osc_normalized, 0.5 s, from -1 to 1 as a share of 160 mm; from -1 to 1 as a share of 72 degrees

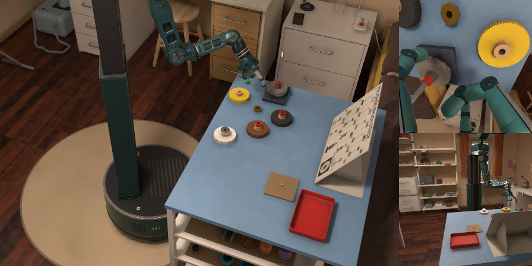R 510 7 104, 29 0 -96, -49 86 -15, 95, tips 0 -71 152, -18 -11 99, -65 37 152. Base. Camera 2 -1736 1545, 10 70 -70, 99 -14 1

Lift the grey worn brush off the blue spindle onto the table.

[0.374, 0.011, -0.028, 0.000, 0.000, 0.000, -0.28, 0.000, 0.000, 0.000, 0.000, 0.000, 0.000, 0.000, 0.000, 0.000, 0.000, 0.000, 0.000]
